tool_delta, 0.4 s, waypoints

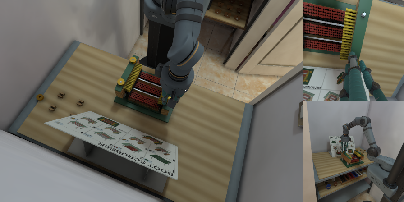R 107 686 318, 0 100 1, 86 -1 51, 29. Base. Camera 838, 5 91 41, 100 -5 0

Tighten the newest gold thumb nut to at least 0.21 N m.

R499498499501500546492 B500501500
